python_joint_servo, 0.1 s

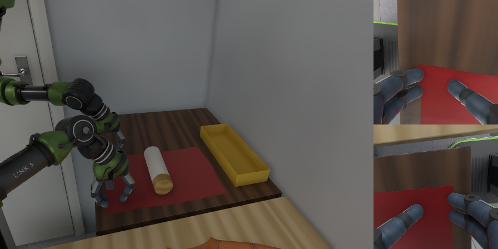R joints -41 -28 128 -27 -70 -137, 301 -89 836, 0 -1 -100, -100 0 0, 30, tips 0 -24 146, 12 23 147, -12 23 146. L joints -27 -34 131 -20 -62 -148, 297 148 834, 0 1 -100, 100 1 0, 29, tips 0 23 146, 12 -23 146, -12 -23 147. Torso joints 644. Base. Camera 303 -651 1379, 29 83 -48, 95 -29 7
right.servo_j([-0.723, -0.489, 2.234, -0.472, -1.223, -2.383])
right.gripper.move(0.030)
right.move_thumb(0.000, -0.024, 0.146)
right.move_index(0.012, 0.023, 0.147)
right.move_middle(-0.012, 0.023, 0.146)
left.servo_j([-0.476, -0.599, 2.287, -0.358, -1.076, -2.584])
left.gripper.move(0.029)
left.move_thumb(0.000, 0.023, 0.146)
left.move_index(0.012, -0.023, 0.146)
left.move_middle(-0.012, -0.023, 0.147)
torso.move(0.644)
base.move(0.000, 0.000, 0.000)

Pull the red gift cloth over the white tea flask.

right.servo_j([-0.720, -0.495, 2.192, -0.476, -1.173, -2.363])
right.move_middle(-0.012, 0.023, 0.147)
left.servo_j([-0.477, -0.599, 2.238, -0.370, -1.031, -2.562])
left.gripper.move(0.030)
left.move_thumb(0.000, 0.024, 0.146)
